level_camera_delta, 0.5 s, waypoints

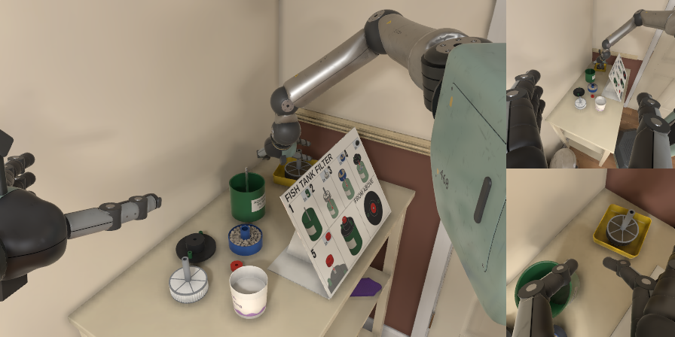R 49 710 1168, -8 73 68, 99 -2 14, 34, tips 0 -27 144, 23 103 129, 0 25 146, -23 99 132. L -194 278 392, 20 29 94, 97 7 -23, 126, tips 0 76 145, 23 -74 147, 0 -74 147, -23 -74 147. Base. Camera 1713, -2 54 84, 100 3 0

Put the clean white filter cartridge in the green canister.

R401480330495451501501t500500500i500500500m500500500r500504496 L500500500500500500500 B500500500
